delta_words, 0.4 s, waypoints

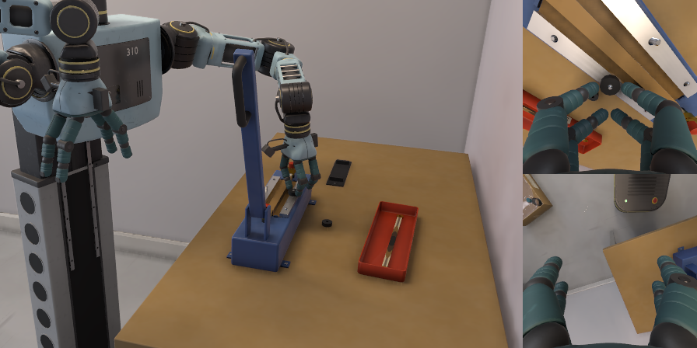R -269 336 854, 0 100 0, 57 0 82, 112, tips 19 -66 131, 19 66 131, -19 66 131, -19 -66 131. L 110 540 1238, 11 99 5, -44 0 90, 26, tips 19 21 130, 19 -21 131, -19 -9 127, -19 9 127. Base. Camera 640, 1 38 92, 100 -3 0

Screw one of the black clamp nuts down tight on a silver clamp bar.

R right 0 L left 14 down 1 away 10 ccw 58 open 5t500502500i500497500m500488503r500513503 B500500500
